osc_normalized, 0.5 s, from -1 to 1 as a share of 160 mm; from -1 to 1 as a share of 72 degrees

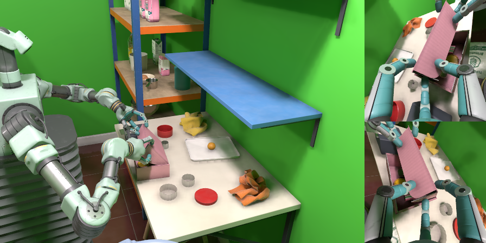R 478 -134 149, 68 57 -47, 65 -76 2, 46, tips 0 -31 147, 27 15 147, -27 16 146. L 511 36 150, 47 -73 -50, -85 -52 -5, 45, tips 0 31 147, 27 -15 146, -26 -16 147. Base. Camera 133 -1230 846, 38 81 -44, 91 -42 1

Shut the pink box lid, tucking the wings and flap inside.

[-0.002, 0.006, -0.004, 0.000, 0.000, 0.000, 0.36, 0.000, 0.000, 0.000, 0.000, 0.000, 0.000, 0.000, 0.000, 0.000, -0.007, 0.000, -0.005, 0.002, -0.004, -0.003, 0.37, 0.000, 0.000, 0.000, 0.000, 0.000, 0.000, -0.008, 0.004, -0.001, 0.000, 0.000, 0.000]
